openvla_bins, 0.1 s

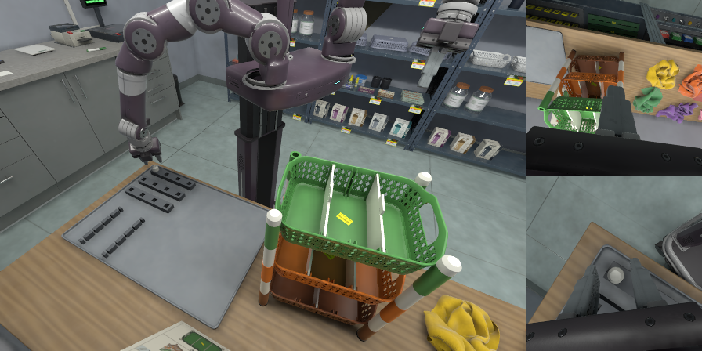R -437 -64 927, -17 37 92, 96 -17 24, 41. L 384 -222 560, -21 90 39, 89 34 -29, 0. Base. Camera 680, 5 -73 -68

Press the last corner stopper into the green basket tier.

128 128 128 128 128 128 112 128 128 128 128 128 128 0 128 128 128
